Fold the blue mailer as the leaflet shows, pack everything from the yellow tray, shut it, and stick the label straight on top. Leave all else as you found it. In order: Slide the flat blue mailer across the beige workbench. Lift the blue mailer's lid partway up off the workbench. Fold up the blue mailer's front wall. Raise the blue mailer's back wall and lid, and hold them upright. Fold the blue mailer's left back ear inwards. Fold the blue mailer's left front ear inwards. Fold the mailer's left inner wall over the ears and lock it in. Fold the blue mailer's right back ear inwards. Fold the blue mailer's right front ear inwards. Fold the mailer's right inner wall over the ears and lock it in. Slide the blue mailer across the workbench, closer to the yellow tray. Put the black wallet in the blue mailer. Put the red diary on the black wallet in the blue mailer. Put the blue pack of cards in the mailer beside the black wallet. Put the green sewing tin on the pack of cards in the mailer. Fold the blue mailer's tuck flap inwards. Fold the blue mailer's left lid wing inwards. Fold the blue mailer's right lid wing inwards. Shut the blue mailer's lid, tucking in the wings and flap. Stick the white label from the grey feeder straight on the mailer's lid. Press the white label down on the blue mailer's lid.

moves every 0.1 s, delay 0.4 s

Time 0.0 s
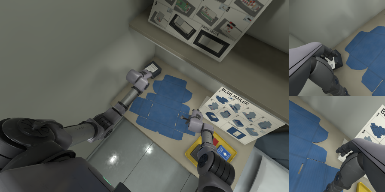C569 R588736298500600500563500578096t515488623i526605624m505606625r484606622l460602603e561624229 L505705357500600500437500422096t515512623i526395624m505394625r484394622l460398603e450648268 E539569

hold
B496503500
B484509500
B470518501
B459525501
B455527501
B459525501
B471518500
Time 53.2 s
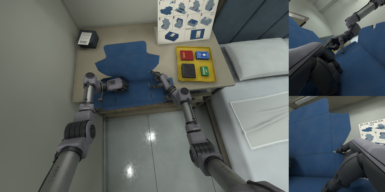C569 R512683349418547532501444583065t519494625i526604625m505544574r489540566l473537560e563648239 L472690334555583505421554472000t521456580i521451625m505456574r489460566l473463560e439625259 E491569

R498502497t489486494i501509496
R499500495t488486495i501509496
R499500493t487487495 Li500501500
R500503492t487487494i501509495
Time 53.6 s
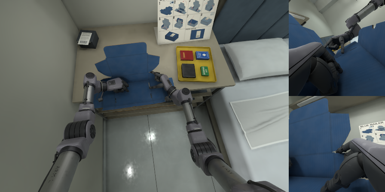C569 R512683349418546533501443582065t520494625i526604625m505544574r489540566l473537560e564648239 L472690334555583505421554472000t521456580i520452625m505456574r489460566l473463560e439625259 E491569

R500505492t488485493
Rt488482492i501509496
R500504495t487479491 Li500501500
Rt487477490
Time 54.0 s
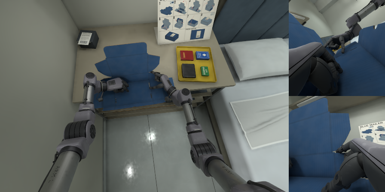C569 R512682349418546533501443582065t518494625i526605624m505544574r489540566l473537560e564648238 L472690334555583505421554472000t521456580i521451625m505456574r489460566l473463560e439625259 E491569

Rt487476489
Rt487475488 L500504499i500502499
Rt486473487 L500508498501498500500
Rt486472487 L500510498502498501500i500503499
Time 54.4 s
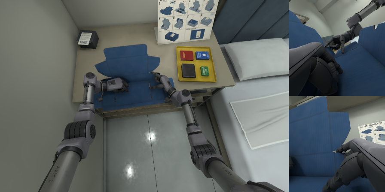C569 R512683348417545534502443582063t517497626i526606624m505544574r489540566l473537560e564649237 L472690334555583505421554472000t521456580i520453625m505456574r489460566l473463560e439625259 E491569

Rt486471486i501510495 Li500501500
Rt485469485 Li500504499
Rt485469484 Li500505498
Rt485469484i501512494 Li500506498
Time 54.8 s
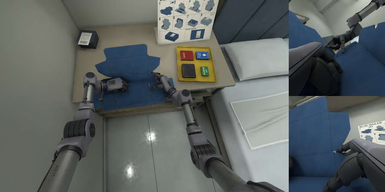C569 R512683348417545534502443582063t517497626i526605625m505544574r489540566l473537560e564649237 L472691334556583506421555472000t521456580i521451625m505456574r489460566l473463560e439624260 E491569

Rt485469484
Ri501513494
R502504496i501514493 L504508498500498501500i499507497
R505504499 L508508501501497501500
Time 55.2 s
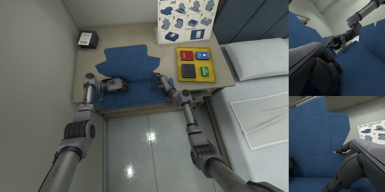C569 R512683348417545534503444582064t517495625i526604625m505544574r489540566l473537560e564649237 L471691334556583507421555473000t521456580i521450626m505456574r489460566l473463560e439625259 E491569

R508504502t485469483 L511509504502497501500i499507497
R510504504t484469483 L514509506503497502500i499507497
R511503505t482471483 L515510506503496502500
R512503504t480473483 L515510505503496502500i500506498
R510503502t478474484 L512511502
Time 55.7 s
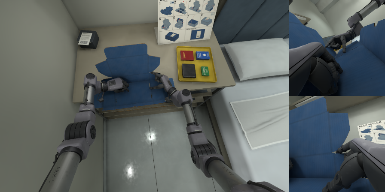C569 R513683349417545533503444583065t518494625i526604625m505544574r489540566l473537560e565648238 L472691335556583509422556472000t521456580i520452625m505456574r489460566l473463560e440626258 E491569

Rt477476484i502515493 Li500503499
L506511496500499501500i500499500
Rt477478485 Li500499500
Li500501500
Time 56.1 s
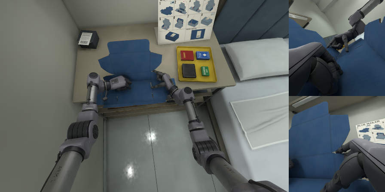C569 R516683352417544533504445583070t521488623i526603625m505544574r489540566l473537560e567647241 L476690339555583514422556471000t521456580i520457623m505456574r489460566l473463560e442625259 E491569

Li500501500
R504503498 L506510495i500499500
R505503500 L506509495
R506503502t477478486 L507508494i500496502
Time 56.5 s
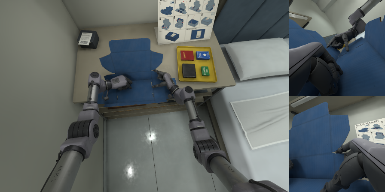C569 R517683352417544533504445583071t521488623i526603625m505544574r489540566l473537560e567647242 L477690340554583515422556471000t521457580i520457623m505456574r489460566l473463560e443625260 E491569

R507503503 L507507494
R507503502t477481487 L507506494i500495502
Li500497501
R503504497505498496500t477485489 Li500497501
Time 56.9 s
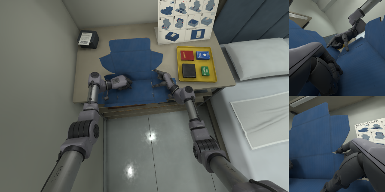C569 R517683353417544533504445584072t522486623i526603625m505544574r489540566l473537560e567647242 L477690340554583515422556471000t521457580i520457623m505456574r489460566l473463560e443625259 E491569

Rt477486490 Li500497501
Rt477487490 Li500498501
Rt478488491 Li500499500
R501504495t478488491 L504507495i500498501
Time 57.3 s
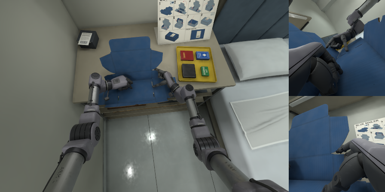C569 R518682355417544533504446584078t522482621i526605624m505544574r489540566l473537560e567646245 L478690340553583516422556471000t521456580i520455624m505456574r489460566l473463560e444627257 E491569

R499504493t478489492
R497504490t478489492i501512494 L504508495i500496501
R496504488t478489492 Li500497501
R496504486t478489492i501511494 L503509495i500497501
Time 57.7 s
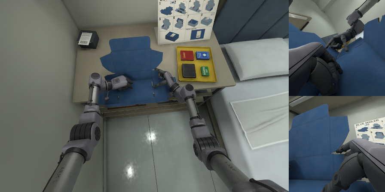C569 R518683355417545533504446584077t522482621i526606624m505544574r489540566l473537560e568646245 L478690340553583516422556471000t521456580i520454624m505456574r489460566l473463560e444627257 E491569

R495504485
R495504487 Li500498501
Ri501508496 Li500498501
Rt483478489i501507496
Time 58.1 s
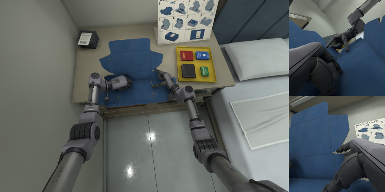C569 R517683353417545533504446584072t519488623i526608623m505544574r489540566l473537560e567647242 L478690340554583515422556471000t521456580i520455624m505456574r489460566l473463560e443627258 E491569

Rt483477488i501507496 Li500495502
Rt483476487i501506496 L502509494i501494502
R495503495501498496500t483475487i500506497
R496502496496500496500t483474487i500506497 Li500494502
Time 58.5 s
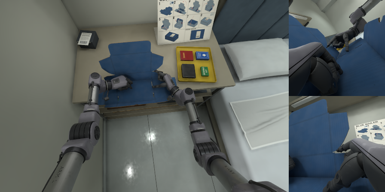C569 R517683350417545534504445583066t516495625i526610623m505544574r489540566l473537560e567648239 L478690340554583515422556471000t521456580i520455624m505456574r489460566l473463560e443626258 E491569

R496500498491501495500t484474486i501505497
R497499500487501495500t486474486i501504497
R498498502486501495500i500503498
R499497504486501495500t491486491i500503498 L505508495
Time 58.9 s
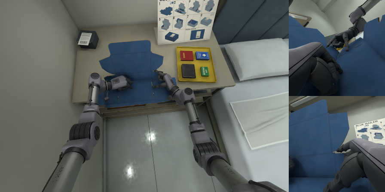C569 R517682351417546533505447584067t514494625i526609623m505544574r489540566l473537560e567648239 L478690339554583515422556471000t521456580i520454624m505456574r489460566l473463560e443627258 E491569

R499496506485501496500t498495497i500502498
R499496508484501497500t510507505i500501499 Li500499500
R499497508484501497500t513512507i500501499
R499499508483501497500t511513507i500501499
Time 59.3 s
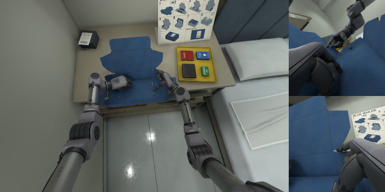C569 R516682352420554526507465593086t502476616i526610623m505544574r489540566l473537560e561649237 L477691339554583516422556471000t521456580i521451625m505456574r489460566l473463560e443626258 E491569

R499500507484501497500
R499500506486501498500i500501499
R499500504490501498500
hold
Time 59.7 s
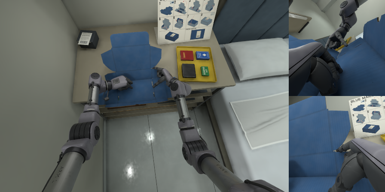C569 R516681355423562515508486599079t511482620i526608623m505544574r489540566l473537560e555647241 L478691340554583516422556471000t521456580i520452625m505456574r489460566l473463560e443626258 E491569

hold
R500502498
R502504500
R503506502501499500500i500502499
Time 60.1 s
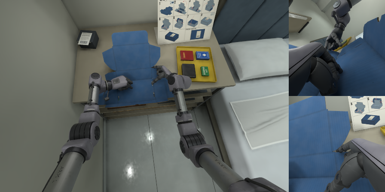C569 R516681357424565505509503600073t514487623i526607624m505544574r489540566l473537560e552644248 L478691340554583516422556471000t521456580i520453625m505456574r489460566l473463560e443626258 E491569

R501506502 Li500497501
R498505501
R495504499
R493502498 Li500499501
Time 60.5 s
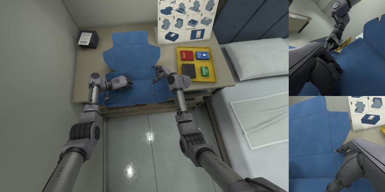C569 R516681358425565505509503600073t514488623i526607624m505544574r489540566l473537560e552644249 L478691339554583516422556471000t521456580i520452625m505456574r489460566l473463560e443626258 E491569

R494501497i500501499
Li500499500
R496501497500499501500
Ri500499499 Li500502499
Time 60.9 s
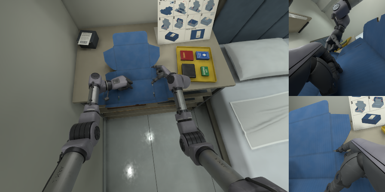C569 R515683359425566506509502600073t514488623i526608623m505544574r489540566l473537560e552644250 L478691339554583516422556471000t521456580i521451625m505456574r489460566l473463560e443626258 E491569

Li500502500
R498501498499499500500i500499500
R504499500495498499500i500499500
R510498502492498499500i500499500
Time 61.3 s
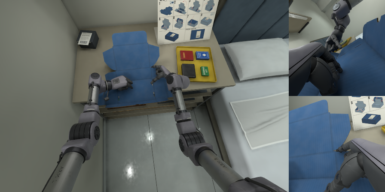C569 R515683359424565506510502600073t514488623i526608623m505544574r489540566l473537560e551644250 L478690339554583516422556471000t521456580i521451625m505456574r489460566l473463560e443626258 E491569

R511500504491498499500i500499500
R507503504493499499500
R499503501496500499500
R493503497i500503498 Li500503499
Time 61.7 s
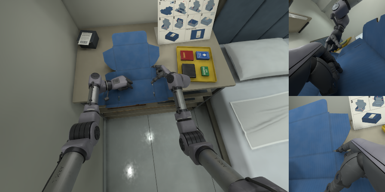C569 R515682359425566503509505599073t514488623i526607624m505544574r489540566l473537560e552643251 L478691339554583516422556471000t521456580i521450625m505456574r489460566l473463560e443626258 E491569

R490502495499500500500 Li500504499
R491502496i500503498
R492501496 Li500505498
Li500504498
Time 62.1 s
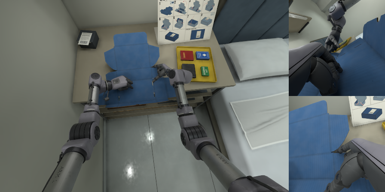C569 R517682360425566497508513599071t514488623i526604625m505544574r489540566l473537560e553641256 L478691339554583515423556471000t521456580i521450626m505456574r489460566l473463560e443626258 E491569

R495501497i500501499
Ri500501499 Li500501499
R497501497501499500500
R498498493506499501500
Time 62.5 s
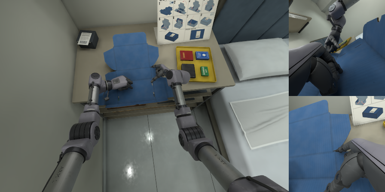C569 R515683360425567497509513599073t514488623i526607624m505544574r489540566l473537560e551641255 L478691339554583516423556471000t521456580i520453624m505456574r489460566l473463560e443626258 E491569

R500496488512498502500i500500499
R501497485517498503500
R501500486519498503500
R501502486520498503500
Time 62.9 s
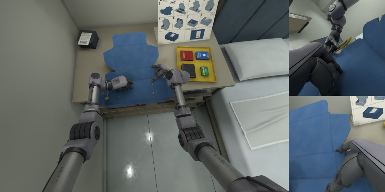C569 R514682360425567498509512599073t514488623i526607624m505544574r489540566l473537560e551641255 L478690339554583516422556471000t521456580i520454624m505456574r489460566l473463560e443626258 E491569

R501503487519498503500
R501504487519497503500
R502504487519496502500
R502505487519496502500
